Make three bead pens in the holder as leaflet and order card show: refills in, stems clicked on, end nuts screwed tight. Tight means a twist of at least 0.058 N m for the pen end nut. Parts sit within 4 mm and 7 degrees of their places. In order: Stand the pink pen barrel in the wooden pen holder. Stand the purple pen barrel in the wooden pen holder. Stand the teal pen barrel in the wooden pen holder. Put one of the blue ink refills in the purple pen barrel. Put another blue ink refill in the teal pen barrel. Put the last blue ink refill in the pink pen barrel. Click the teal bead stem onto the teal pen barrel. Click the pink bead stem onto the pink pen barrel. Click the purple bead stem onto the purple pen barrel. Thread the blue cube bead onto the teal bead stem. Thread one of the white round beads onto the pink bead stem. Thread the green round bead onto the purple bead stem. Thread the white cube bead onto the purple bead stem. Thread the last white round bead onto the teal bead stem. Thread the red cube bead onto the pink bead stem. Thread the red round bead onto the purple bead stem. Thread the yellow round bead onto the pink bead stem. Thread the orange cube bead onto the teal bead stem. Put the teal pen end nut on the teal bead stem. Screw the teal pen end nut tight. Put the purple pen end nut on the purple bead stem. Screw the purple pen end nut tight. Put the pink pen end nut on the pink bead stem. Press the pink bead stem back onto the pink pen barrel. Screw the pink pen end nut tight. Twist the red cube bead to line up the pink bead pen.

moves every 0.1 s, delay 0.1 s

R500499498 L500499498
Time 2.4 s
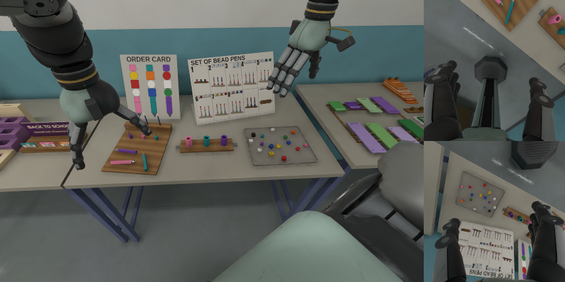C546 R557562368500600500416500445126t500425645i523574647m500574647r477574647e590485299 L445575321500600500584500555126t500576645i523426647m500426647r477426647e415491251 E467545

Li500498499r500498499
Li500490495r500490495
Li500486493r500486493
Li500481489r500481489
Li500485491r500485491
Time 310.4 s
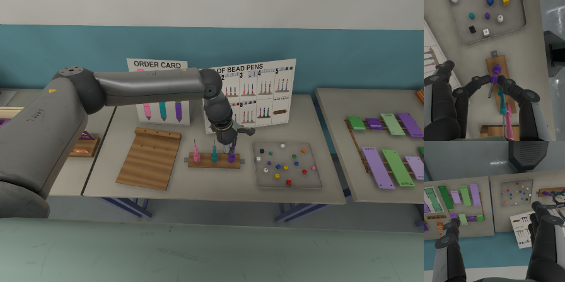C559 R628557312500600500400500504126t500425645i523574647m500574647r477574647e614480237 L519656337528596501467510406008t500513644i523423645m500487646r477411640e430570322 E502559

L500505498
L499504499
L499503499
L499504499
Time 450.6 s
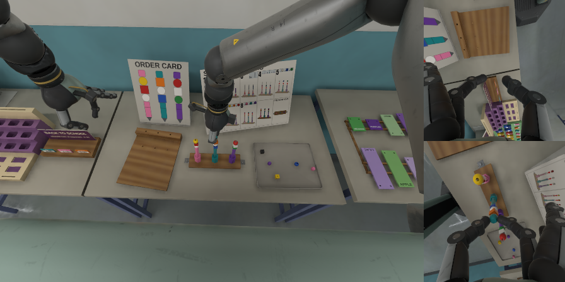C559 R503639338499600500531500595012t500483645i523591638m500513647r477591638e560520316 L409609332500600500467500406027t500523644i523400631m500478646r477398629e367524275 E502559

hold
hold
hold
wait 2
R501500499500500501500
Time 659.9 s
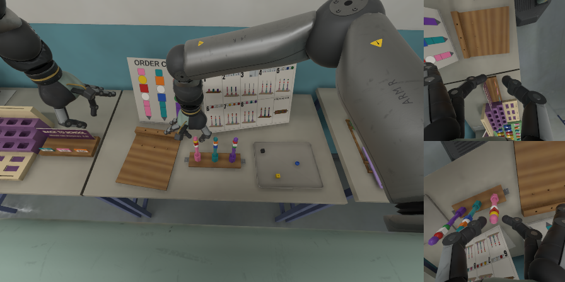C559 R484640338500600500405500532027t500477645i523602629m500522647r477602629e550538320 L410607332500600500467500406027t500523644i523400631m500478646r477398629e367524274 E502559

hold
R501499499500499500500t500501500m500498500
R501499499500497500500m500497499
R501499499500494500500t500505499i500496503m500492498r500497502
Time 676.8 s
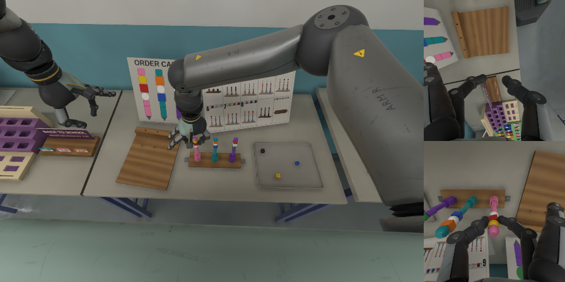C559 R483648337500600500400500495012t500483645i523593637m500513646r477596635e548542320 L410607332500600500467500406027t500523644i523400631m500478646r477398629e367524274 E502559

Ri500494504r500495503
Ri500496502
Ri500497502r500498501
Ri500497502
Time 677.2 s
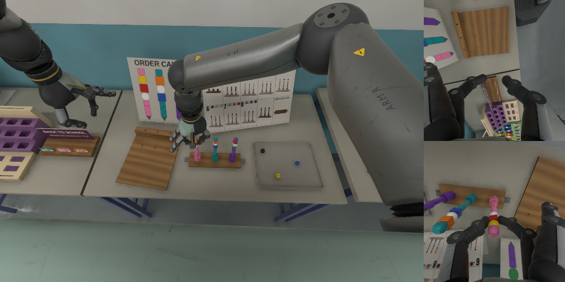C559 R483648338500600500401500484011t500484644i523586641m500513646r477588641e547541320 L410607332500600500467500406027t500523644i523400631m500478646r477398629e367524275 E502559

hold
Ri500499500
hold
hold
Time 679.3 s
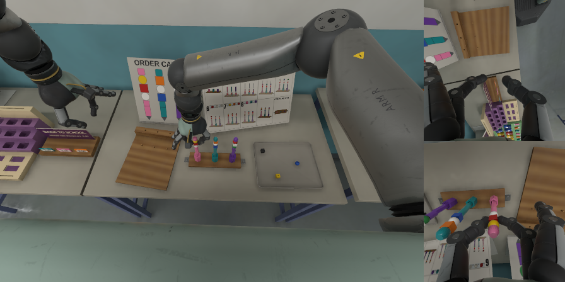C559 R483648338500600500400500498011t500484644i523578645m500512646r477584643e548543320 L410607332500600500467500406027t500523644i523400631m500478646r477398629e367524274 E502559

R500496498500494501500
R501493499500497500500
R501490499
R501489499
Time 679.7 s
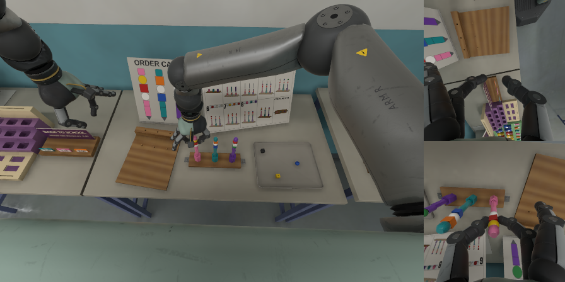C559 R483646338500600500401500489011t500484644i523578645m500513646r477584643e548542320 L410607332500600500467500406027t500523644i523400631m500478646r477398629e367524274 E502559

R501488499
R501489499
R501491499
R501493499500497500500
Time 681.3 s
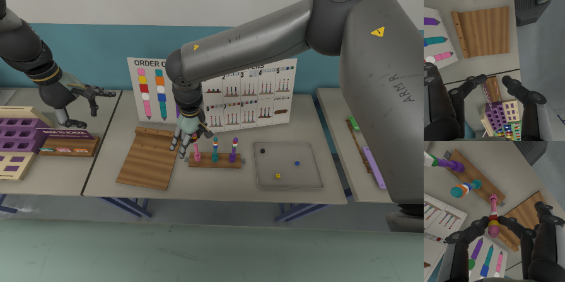C559 R483641337500600500430500428011t500484644i523578645m500513646r477584643e547532318 L410607332500600500467500406027t500523644i523400631m500478646r477398629e367524274 E502559

R501499498500482501500
R502499499501482500500
R502499499501482500500
R501499498500483501500
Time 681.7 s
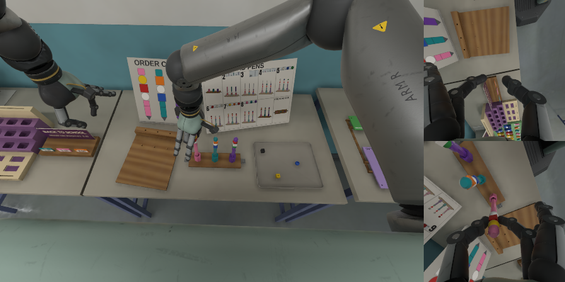C559 R483641337500600500456500410011t500484644i523578645m500513646r477584643e545529317 L410606332500600500467500406027t500523644i523400631m500478646r477398629e367524274 E502559

R500499498500490501500
R501499499500497500500
hold
hold
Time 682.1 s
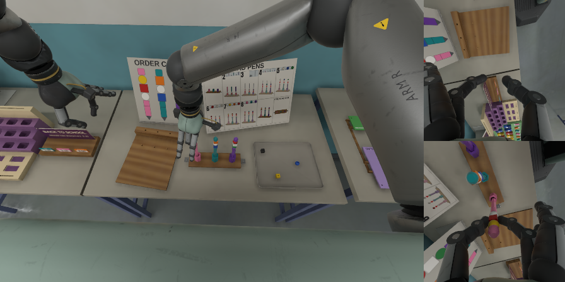C559 R483641337500600500468500405011t500484644i523578645m500513646r477584643e545528317 L410607332500600500467500406027t500523644i523400631m500478646r477398629e367524275 E502559

hold
R502499498
R503499499
hold
R502500499
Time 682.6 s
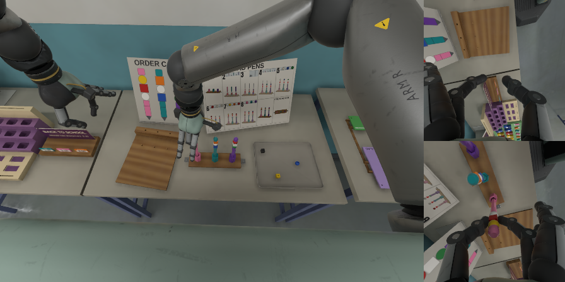C559 R484641337500600500468500405011t500484644i523578645m500513646r477584643e545528317 L410607332500600500467500406027t500523644i523400631m500478646r477398629e367524274 E502559

R502501499
R502502499
R501502499
R501503498
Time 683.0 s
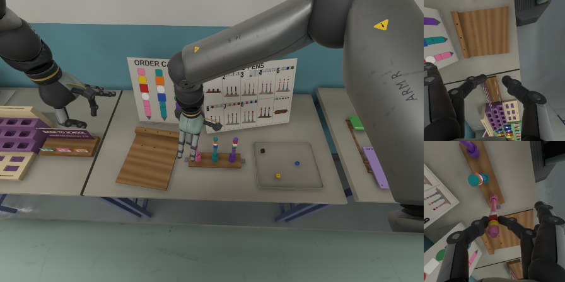C559 R484642337500600500468500405011t500484644i523578645m500513646r477584643e546528317 L410607332500600500467500406027t500523644i523400631m500478646r477398629e367524274 E502559

R501504498
R501505499
R501505499
R501504499
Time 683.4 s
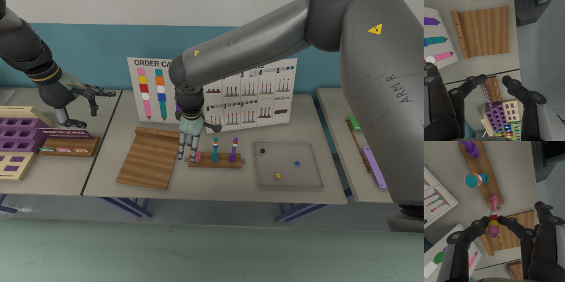C559 R484644337500600500468500405011t500484644i523578645m500513646r477584643e545530318 L410607332500600500467500406027t500523644i523400631m500478646r477398629e367524274 E502559

R501504499
R501505499
R501505499
R501504499
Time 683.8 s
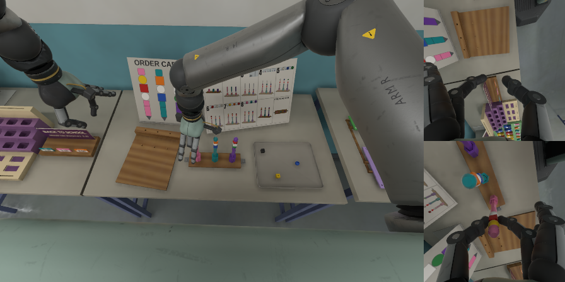C559 R484646337500600500468500405011t500484644i523578645m500513646r477584643e545531318 L410607332500600500467500406027t500523644i523400631m500478646r477398629e367524274 E502559

R501503499
R501502499
R502501499
R502501499
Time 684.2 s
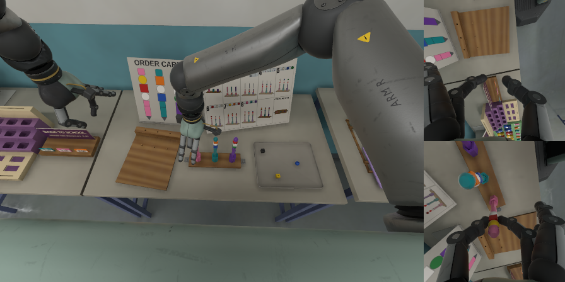C559 R484648337500600500468500405011t500484644i523578645m500513646r477584643e544533318 L410607332500600500467500406027t500523644i523400631m500478646r477398629e367524274 E502559

hold
hold
hold
R501499498500497500500
R501500498500494500500
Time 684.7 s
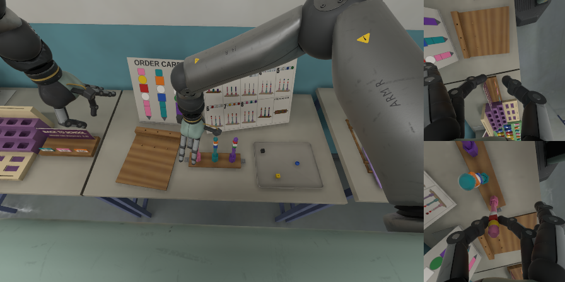C559 R484648337500600500468500405011t500484644i523578645m500513646r477584643e544533318 L410607332500600500467500406027t500523644i523400631m500478646r477398629e367524274 E502559

R501500499500493500500e500506501
R501499499500493500500
R501500499500494500500
R501500499501494500500
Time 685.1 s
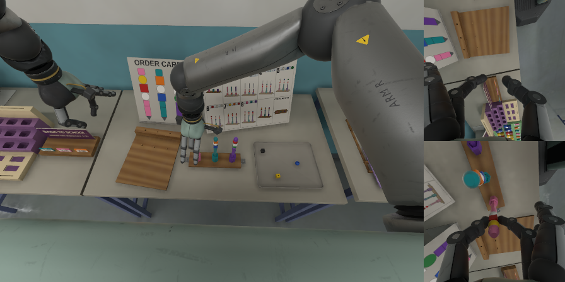C559 R484648337500600500476500403011t500484644i523578645m500512646r477584643e545534318 L410606332500600500467500406027t500523644i523400631m500478646r477398629e367524275 E502559

R501499499501494500500
R501499498500495500500
hold
hold
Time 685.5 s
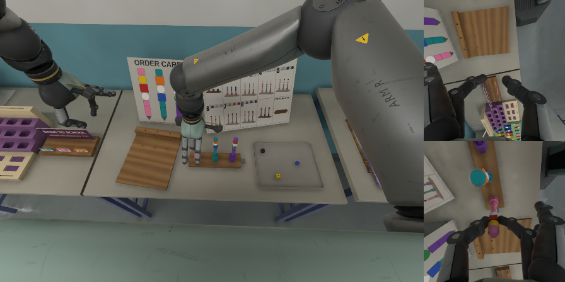C559 R484648337500600500485500401011t500484644i523578645m500512646r477584643e544533318 L410606332500600500467500406027t500523644i523400631m500478646r477398629e367524275 E502559

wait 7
R501500499t500505499m500492497r500502499
Rt500501500m500499500r500501500
Rt500499500m500501500
hold
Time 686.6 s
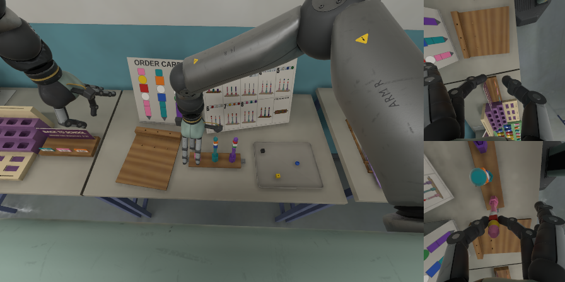C559 R484648337500600500486500401012t500483645i523578645m500513646r477585643e544533318 L410606332500600500467500406027t500523644i523400631m500478646r477398629e367524275 E502559

Rt500499500m500501500r500499500
Rt500499500i500502499m500501500r500501500
Rt500494500i500506497m500506500r500503498
Rt500491500i500514492m500509500r500511493
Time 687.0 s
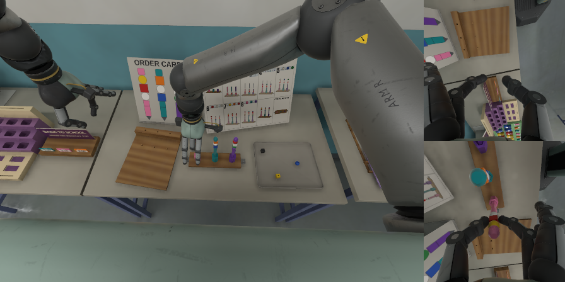C559 R484649337500600500486500401016t500481645i523579645m500515646r477585642e544533318 L410606332500600500467500406027t500523644i523400631m500478646r477398629e367524274 E502559

Rt500493500i500516491r500512492
Rt500497500i500515490r500512491
Ri500511492r500508493
Ri500505496r500504496
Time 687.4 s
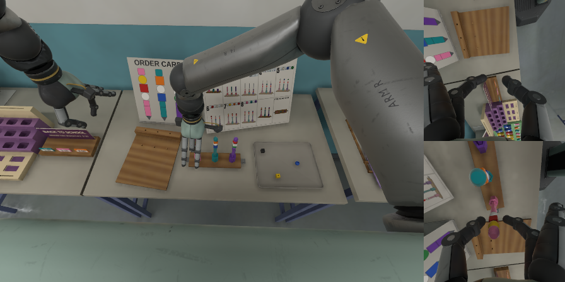C559 R484649337500600500486500401031t500475645i523597634m500523646r477597634e544533318 L410606332500600500467500406027t500523644i523400631m500478646r477398629e367523274 E502559

R501496499r500504496
R500490499i500504497r500504496
R500482499r500504497
R501475499
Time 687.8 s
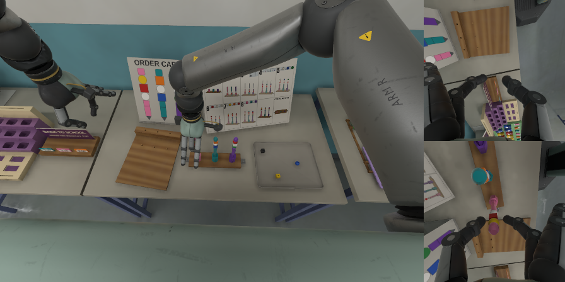C559 R484646337500600500486500401031t500474645i523601631m500524646r477597634e544532318 L410606332500600500467500406027t500523644i523400631m500478646r477398629e367524274 E502559

R501469499i500502498r500504496
R501466499r500504496
R510465497500500501500
R528464493500501501500i500503497
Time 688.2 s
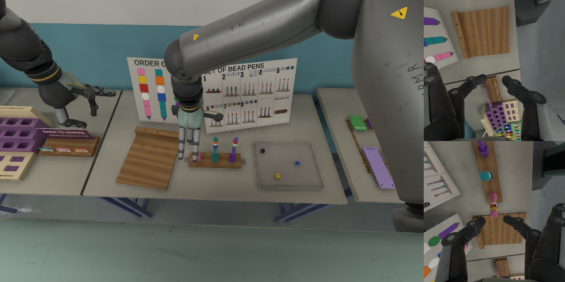C559 R484633337500600501486501401031t500474645i523600631m500524646r477598633e547524316 L410606332500600500467500406027t500523644i523400631m500478646r477398629e367524274 E502559

R544468490500502501500
R554472489500502501500e554477490
R559478490499501502500e556481487
R559486490499501501500e555487485
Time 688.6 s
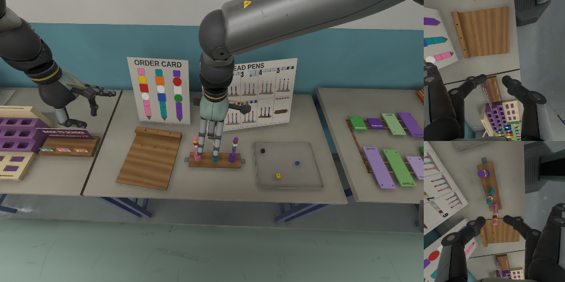C559 R504619334498600501483501401031t500474645i523601631m500524646r477598633e566513313 L410606332500600500467500406027t500523644i523400631m500478646r477398629e367523274 E502559

R559487491e553491482
R558483492500501500500e552490476
R559478493e551488470
R560477493e547490467
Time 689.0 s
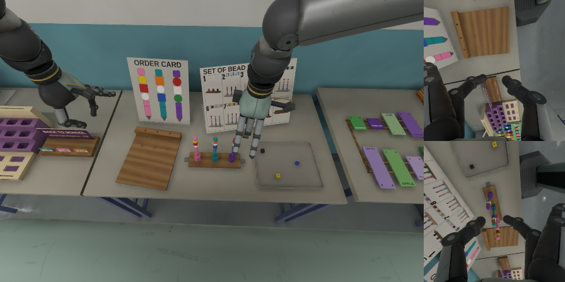C559 R529613331497600501482501402031t500474645i523601631m500524646r477598633e591508304 L409607332500600500467500406027t500523644i523400631m500478646r477398629e367524274 E502559

R559478493499499499500e543493466
R559478494499498499500e539495465
R556479494499498499500e534497466
R551481494500498498500e528499469
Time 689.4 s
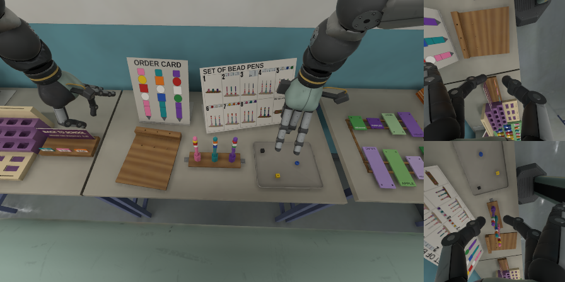C559 R555603329498600501484500401031t500474645i523601631m500524646r477598633e611504289 L409606332500600500467500406027t500523644i523400631m500478646r477398629e367524275 E502559

R543484494e521500474
R537486495e516501478
R530489496499499499500e511501484
R524490496
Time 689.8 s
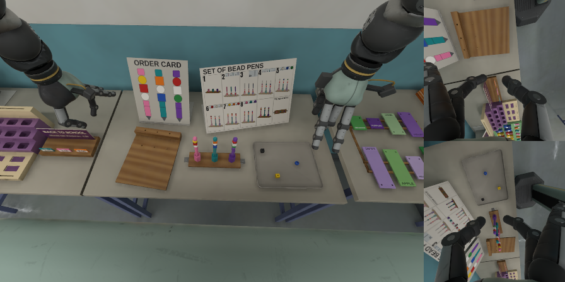C559 R573596327499600501485500401031t500474645i523601631m500524646r477598633e623505275 L409606332500600500467500406027t500523644i523400631m500478646r477398629e367524275 E502559

R515493497
R506497498
hold
hold
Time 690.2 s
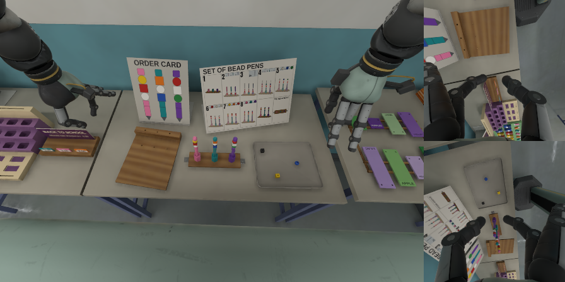C559 R578594327500600500486500401031t500474645i523601631m500524646r477598633e626505271 L409606332500600500467500406027t500523644i523400631m500478646r477398629e366524275 E502559

hold
hold
hold
R500500499
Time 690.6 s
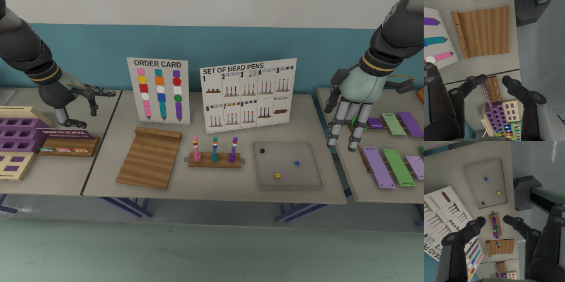C559 R578594327500600500486500401031t500474645i523601631m500524646r477598633e626505271 L409606332500600500467500406027t500523644i523400631m500478646r477398629e367524275 E502559

hold
hold
hold
hold
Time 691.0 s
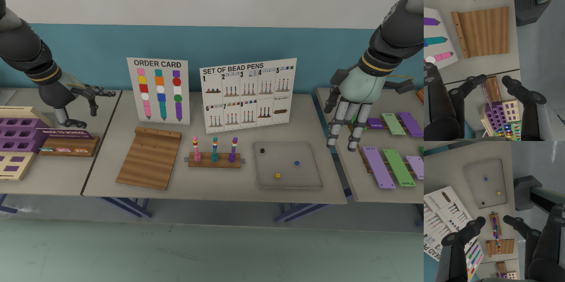C559 R578594327500600500486500401031t500474645i523601631m500524646r477598633e626505271 L409606332500600500467500406027t500523644i523400631m500478646r477398629e367524275 E502559

hold
hold
hold
hold
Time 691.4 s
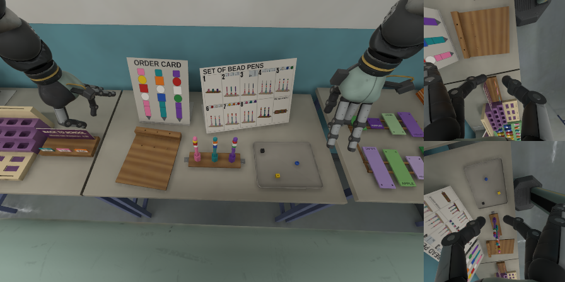C559 R578594327500600500486500401031t500474645i523601631m500524646r477598633e626505271 L409606332500600500467500406027t500523644i523400631m500478646r477398629e367524275 E502559

done
